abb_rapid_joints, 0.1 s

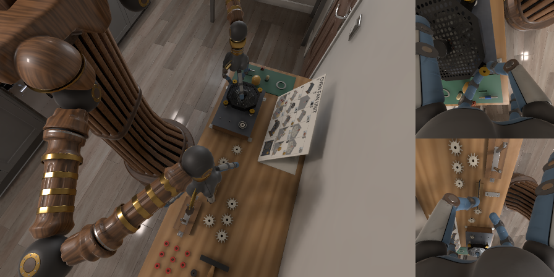R joints 80 85 -85 131 90 -97 -81, 494 -381 1136, 0 0 -100, -67 75 0, 40, tips 0 -30 179, 144 0 159, 0 30 179, -146 0 157. L joints 64 93 -112 129 -103 62 -89, 525 243 986, 7 -14 -99, -91 -41 0, 19, tips 0 19 180, 135 0 167, -1 -19 180, -127 0 172. Torso joints 428. Base. Camera 564 -538 1938, -10 39 -91, 98 22 -2
T_ROB_R: MoveAbsJ [79.9,85.0,-84.9,131.1,89.5,-96.9,-80.8], vmax, fine, tool0;
T_ROB_R: g_MoveTo 40.3;
T_ROB_R: Set_thumb [0.0,-29.9,178.8];
T_ROB_R: Set_index [144.2,0.0,159.3];
T_ROB_R: Set_middle [0.3,30.0,179.0];
T_ROB_R: Set_ring [-146.4,0.0,157.0];
T_ROB_L: MoveAbsJ [63.6,92.5,-112.5,128.8,-102.9,61.9,-88.7], vmax, fine, tool0;
T_ROB_L: g_MoveTo 19.2;
T_ROB_L: Set_thumb [0.0,19.4,179.6];
T_ROB_L: Set_index [135.3,0.0,166.6];
T_ROB_L: Set_middle [-1.1,-19.4,179.7];
T_ROB_L: Set_ring [-126.7,0.2,171.7];
Set_torso [427.5];
Set_base [0.0,0.0,0.0];

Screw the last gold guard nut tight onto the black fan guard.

T_ROB_R: MoveAbsJ [79.8,85.0,-84.9,131.0,89.5,-96.9,-80.8], vmax, fine, tool0;
T_ROB_R: g_MoveTo 40.2;
T_ROB_R: Set_thumb [0.0,-30.0,178.8];
T_ROB_R: Set_index [146.7,0.0,156.9];
T_ROB_R: Set_middle [0.3,29.8,179.1];
T_ROB_R: Set_ring [-146.5,0.0,156.9];
T_ROB_L: MoveAbsJ [63.6,92.5,-112.5,128.7,-102.9,61.9,-88.8], vmax, fine, tool0;
T_ROB_L: g_MoveTo 4.4;
T_ROB_L: Set_thumb [0.0,13.0,176.6];
T_ROB_L: Set_index [136.0,0.0,166.1];
T_ROB_L: Set_middle [-1.2,-11.0,175.8];
T_ROB_L: Set_ring [-127.3,0.1,171.0];
Set_base [0.0,-0.1,0.0];
